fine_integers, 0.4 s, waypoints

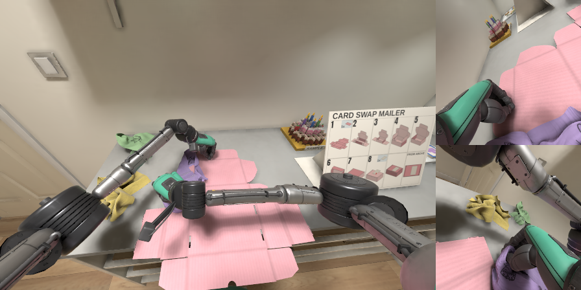R 416 131 37, 20 16 -97, 72 65 26, 0, tips 14 44 122, 22 50 126, 4 47 125, -12 47 121, -28 85 110. L 608 -19 17, 2 -2 -100, -40 91 -2, 0, tips 13 -49 121, 21 -50 125, 4 -50 124, -13 -51 122, -28 -53 109. Base. Head -6 33. Camera 148 -9 490, 75 -8 -66, -10 -99 1
41602,13094,3679,12185,27397,3478,0,1437,4415,12224,2225,5026,12568,351,4715,12531,-1242,4733,12125,-2753,8454,10976,60839,-1884,1661,-6478,30606,-290,0,1306,-4922,12149,2115,-5000,12453,369,-4950,12436,-1288,-5126,12202,-2799,-5337,10880,0,0,0,-1017,5789

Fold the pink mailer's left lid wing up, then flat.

41133,13449,3640,12190,27488,3496,0,2096,7822,10109,1792,2482,11231,524,3511,11784,-1240,4808,12112,-2748,8511,10974,60881,-1592,664,-6500,30599,-102,0,2050,-8112,10028,1923,-2970,11385,498,-3952,11875,-1289,-5169,12203,-2786,-5408,10880,2,4,4,-993,5791
